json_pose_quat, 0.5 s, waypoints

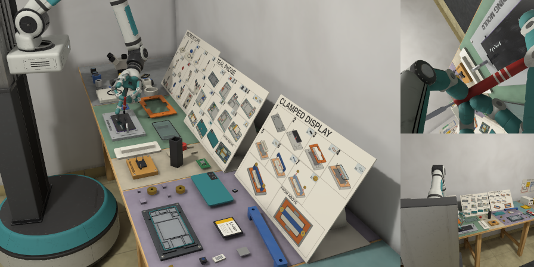R 409 -230 109, -26 -83 -49, 96 -16 -23, 7, tips 0 -12 131, 90 -29 145, 7 8 131, -7 8 131, -90 -29 145. Base. Camera 464 -1791 747, 14 88 -46, 99 -16 -1
{"arm": {"position": [0.409, -0.230, 0.109], "rotation": [0.242, 0.619, 0.603, -0.442], "gripper": 0.007, "thumb": [0.000, -0.012, 0.131], "index": [0.090, -0.029, 0.145], "middle": [0.007, 0.008, 0.131], "ring": [-0.007, 0.008, 0.131], "little": [-0.090, -0.029, 0.145]}, "base": [0.000, 0.000, 0.000]}

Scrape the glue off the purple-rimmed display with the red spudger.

{"arm": {"position": [0.405, -0.345, 0.106], "rotation": [0.241, 0.615, 0.607, -0.441], "gripper": 0.000, "thumb": [0.000, 0.002, 0.122], "index": [0.089, -0.029, 0.145], "middle": [0.003, -0.008, 0.117], "ring": [-0.003, -0.007, 0.117], "little": [-0.089, -0.029, 0.145]}, "base": [0.000, 0.001, 0.000]}
